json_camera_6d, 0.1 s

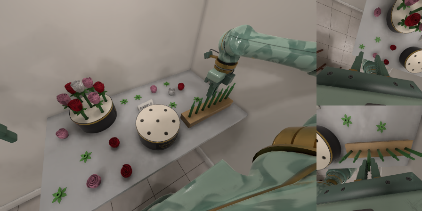R 229 -54 509, -2 65 76, 78 -46 42, 11. L -337 76 243, -4 62 79, 81 -44 39, 34. Base. Camera 508, 0 -65 -76
{"right": {"position": [0.229, -0.054, 0.509], "rotation": [-0.625, -0.598, 0.502, 0.780, -0.465, 0.418], "gripper": 0.011}, "left": {"position": [-0.337, 0.076, 0.243], "rotation": [-0.586, -0.652, 0.480, 0.809, -0.442, 0.387], "gripper": 0.034}, "base": [0.000, 0.000, 0.000]}

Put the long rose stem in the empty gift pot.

{"right": {"position": [0.227, -0.074, 0.487], "rotation": [-0.625, -0.598, 0.502, 0.781, -0.465, 0.418], "gripper": 0.008}, "left": {"position": [-0.337, 0.076, 0.243], "rotation": [-0.586, -0.653, 0.480, 0.809, -0.442, 0.387], "gripper": 0.034}, "base": [0.000, 0.000, 0.000]}
